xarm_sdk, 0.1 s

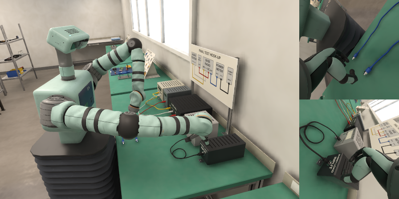R 665 -118 977, 35 5 -93, 0 100 5, 16, tips 14 20 91, 14 59 92, 5 37 62. L 280 73 935, 25 -14 -96, 95 25 21, 16, tips 14 -20 90, 14 -59 91, 6 -37 62. Base. Camera 465 -870 1553, -6 91 -42, 100 4 -7
right.set_servo_cartesian([664.5, -118.2, 977.3, 177.0, 20.7, 179.1])
right.set_gripper_position(164)
right.move_thumb(14.3, 19.6, 90.5)
right.move_index(14.0, 58.6, 91.9)
right.move_middle(5.5, 36.9, 62.4)
left.set_servo_cartesian([279.8, 72.9, 935.3, 167.8, 10.9, 102.5])
left.set_gripper_position(165)
left.move_thumb(13.7, -19.7, 90.4)
left.move_index(14.1, -58.9, 91.4)
left.move_middle(5.5, -36.9, 61.8)
base.move(0.0, 0.0, 0.0)

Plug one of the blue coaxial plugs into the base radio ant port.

right.set_servo_cartesian([664.4, -118.6, 977.5, 177.0, 20.7, 179.0])
right.set_gripper_position(161)
right.move_thumb(14.7, 20.0, 90.8)
right.move_index(13.8, 59.3, 92.0)
right.move_middle(5.5, 36.9, 62.5)
left.set_servo_cartesian([281.4, 73.1, 930.7, 168.9, 11.2, 102.8])
left.set_gripper_position(166)
left.move_thumb(14.2, -19.2, 91.0)
left.move_index(13.6, -58.9, 90.9)
left.move_middle(5.5, -36.6, 61.4)
base.move(0.1, 0.0, 0.0)
